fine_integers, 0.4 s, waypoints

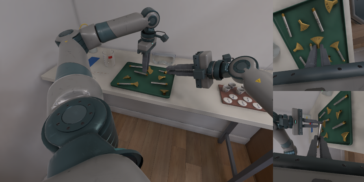R 463 464 150, -32 87 -38, 13 -36 -92, 10. L 436 629 73, -1 5 -100, -81 -59 -2, 12. Camera 94 79 469, 35 67 -65, 89 -46 0
46316,46366,15049,-19378,-3440,2318,957,43617,62906,7262,-27611,14091,430,1178

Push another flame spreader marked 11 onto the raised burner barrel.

46319,46358,15057,-19371,-3446,2308,0,47811,60230,10522,-31272,7673,-1134,0
